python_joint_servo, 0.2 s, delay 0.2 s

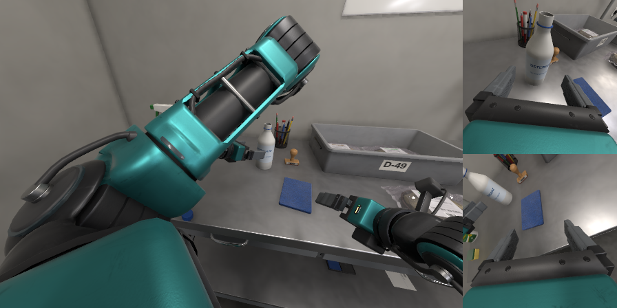R joints 60 12 -69 107 -142 64 63, 454 142 107, 46 65 -61, 51 -75 -41, 94. L joints 118 6 130 121 145 85 -141, 457 474 121, 93 8 -36, 9 -100 0, 94. Torso joints 197. Camera 91 75 416, 49 71 -51, 82 -57 0
right.servo_j([1.047, 0.203, -1.207, 1.860, -2.481, 1.122, 1.099])
right.gripper.move(0.094)
left.servo_j([2.062, 0.097, 2.265, 2.119, 2.538, 1.490, -2.468])
left.gripper.move(0.094)
torso.move(0.197)

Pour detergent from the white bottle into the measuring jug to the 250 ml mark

right.servo_j([1.047, 0.203, -1.206, 1.860, -2.480, 1.124, 1.099])
left.servo_j([2.043, 0.103, 2.279, 2.089, 2.552, 1.476, -2.464])
